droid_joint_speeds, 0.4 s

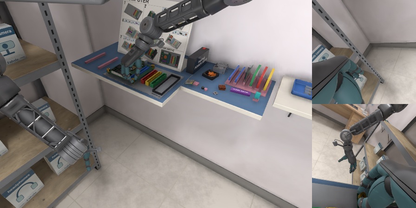R joints 58 34 -104 92 101 -49 -84, 324 -59 911, 0 0 -100, -63 78 0, 6, tips 13 36 124, 24 57 125, 5 58 124, -10 40 64. L joints -9 8 -83 45 -47 -63 145, 75 111 632, -1 0 -100, -88 -48 1, 96, tips 15 12 123, 21 -106 124, 4 -106 125, -13 -107 122. Torso joints 576. Camera -371 -267 1364, 76 11 -64, 15 -99 0

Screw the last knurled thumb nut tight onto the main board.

[0.03, -0.11, 0.00, -0.11, 0.09, -0.25, -0.35, 0.81, -0.004, -0.045, 0.012, 0.003, 0.025, 0.008, 0.002, 0.023, 0.007, 0.000, 0.000, 0.002, 0.00, -0.01, 0.00, -0.01, 0.00, 0.00, 0.00, 0.00, 0.000, 0.000, 0.000, 0.000, 0.000, 0.000, 0.000, 0.000, 0.000, 0.000, 0.000, 0.000, 0.001]
